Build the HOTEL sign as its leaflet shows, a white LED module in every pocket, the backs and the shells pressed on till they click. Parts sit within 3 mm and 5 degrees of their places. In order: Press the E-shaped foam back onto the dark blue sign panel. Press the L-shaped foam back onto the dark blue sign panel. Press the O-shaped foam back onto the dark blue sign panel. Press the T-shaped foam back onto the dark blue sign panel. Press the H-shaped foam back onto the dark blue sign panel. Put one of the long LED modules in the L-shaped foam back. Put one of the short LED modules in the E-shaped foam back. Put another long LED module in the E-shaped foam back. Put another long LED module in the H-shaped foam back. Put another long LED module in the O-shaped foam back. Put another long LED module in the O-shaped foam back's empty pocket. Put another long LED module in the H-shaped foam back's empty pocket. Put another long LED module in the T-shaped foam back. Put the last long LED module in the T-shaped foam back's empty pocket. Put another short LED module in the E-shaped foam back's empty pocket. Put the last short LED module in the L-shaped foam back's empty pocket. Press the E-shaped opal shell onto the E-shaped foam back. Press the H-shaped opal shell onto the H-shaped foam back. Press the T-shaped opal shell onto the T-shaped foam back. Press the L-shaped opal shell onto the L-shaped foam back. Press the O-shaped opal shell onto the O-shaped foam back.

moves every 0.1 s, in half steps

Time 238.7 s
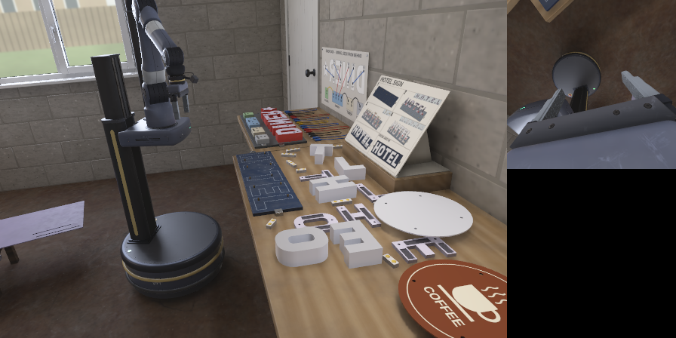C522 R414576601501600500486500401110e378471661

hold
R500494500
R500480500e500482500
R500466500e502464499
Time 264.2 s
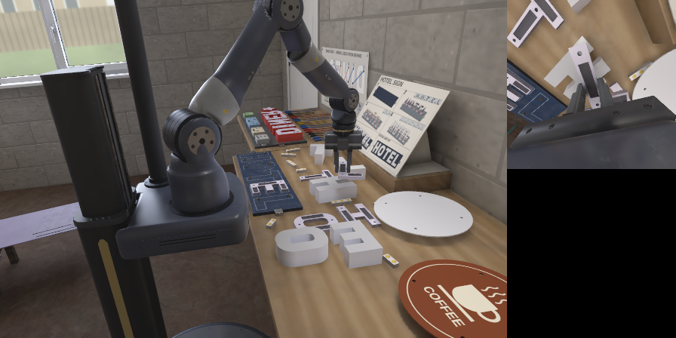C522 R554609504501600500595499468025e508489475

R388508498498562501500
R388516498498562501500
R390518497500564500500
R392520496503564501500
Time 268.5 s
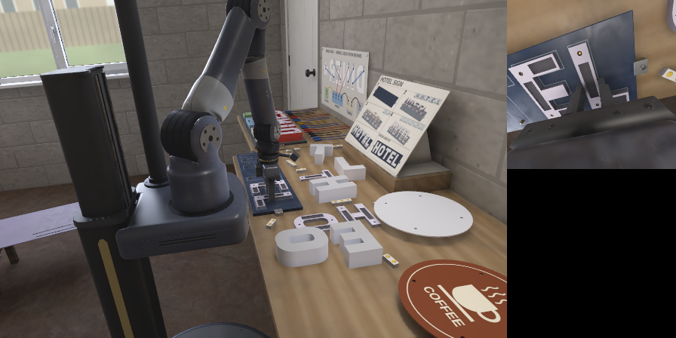C522 R498629503499600499513500401031e490488493

hold
hold
R501496497
R501482497
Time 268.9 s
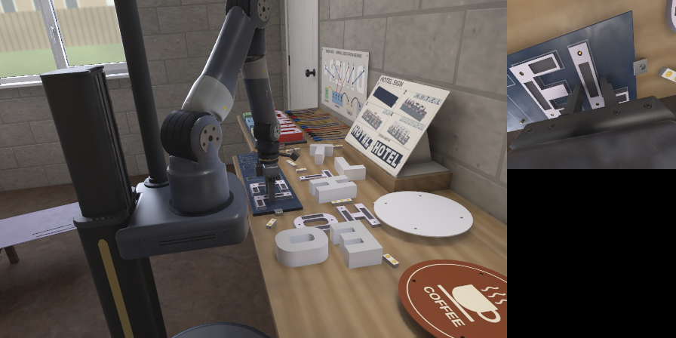C522 R498628503499600499513499401034e490487493

R503468494
R518466475
R534474453500500500540
R549484434500500500540
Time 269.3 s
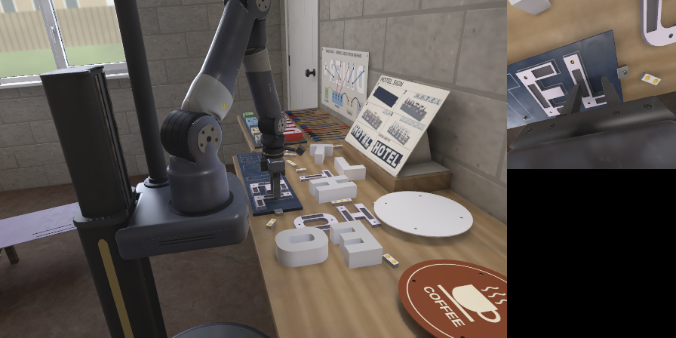C522 R503622496499600500513500401044e490482485

R560492421500500500540
R564498416500500500540
R563502414500500500540
R562506415499500498534
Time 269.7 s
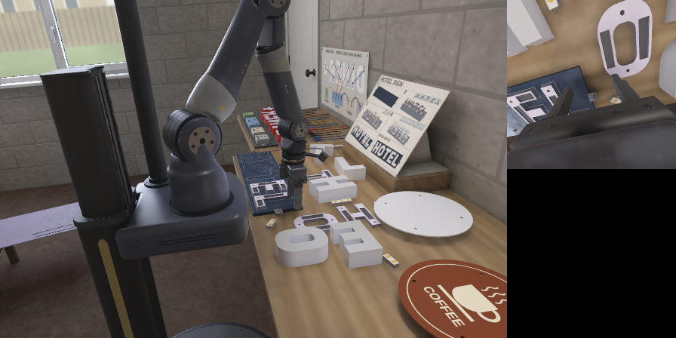C522 R515622481499600500513500401075e501481471

R559506419
R553506429
R541508444
R528508463
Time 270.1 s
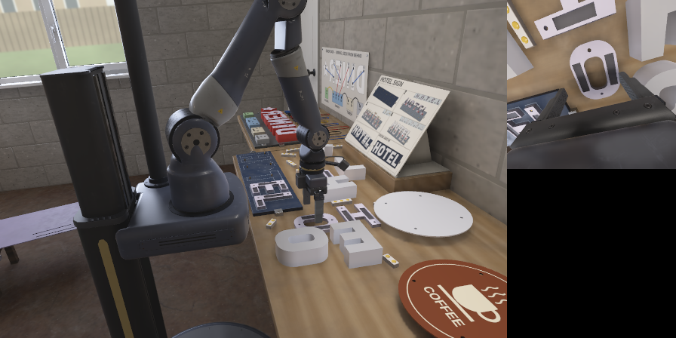C522 R527623465499600500513500401100e508483460

R516506478
R506504490
hold
R499500498
hold
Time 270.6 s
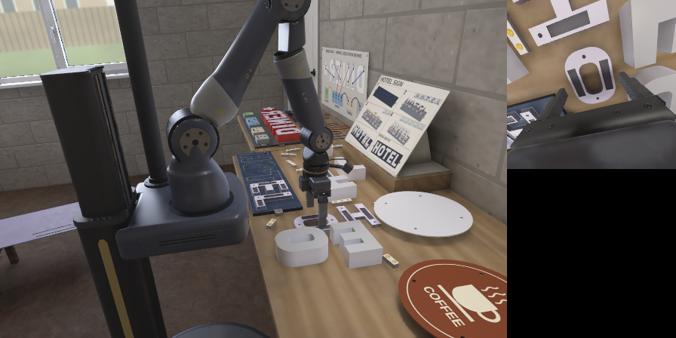C522 R528624463500600500513500401100e510484458

hold
R499502498
R497518499
R497532499
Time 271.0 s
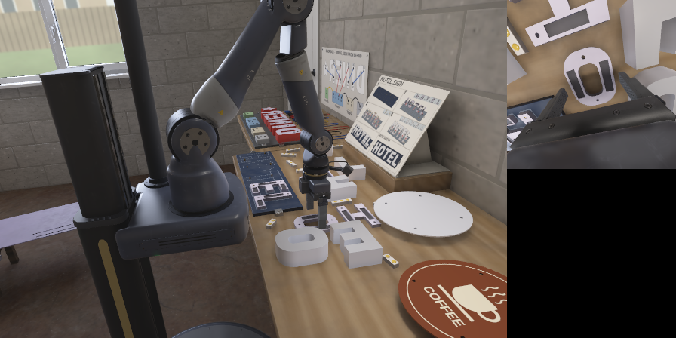C522 R528627463500600500513500401100e512486459

R499532498
R499526498502500499500
R499514498
hold
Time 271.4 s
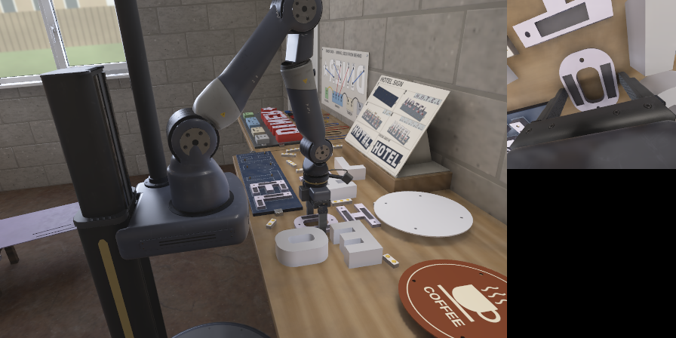C522 R528631463500600500513500401100e516490460

hold
R497500499500500500472
hold
hold
R499498498
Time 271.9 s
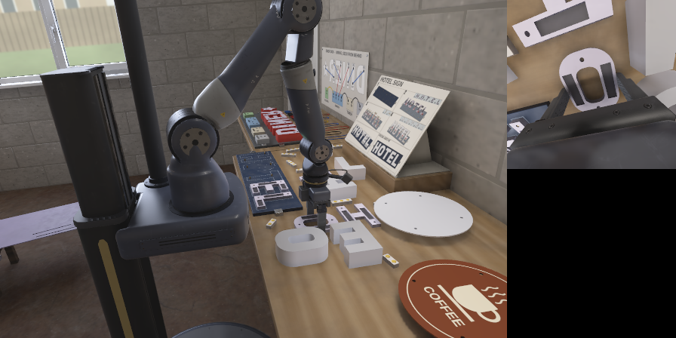C522 R528632463500600500513500401089e516490460

hold
R499498498
R498494501
R495482507
R487468518
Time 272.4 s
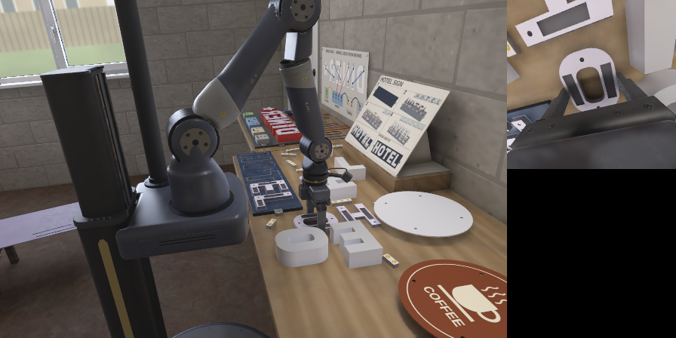C522 R528630464500600500513500401089e515489460

R473460544
R460458569
R449466588
R446478594
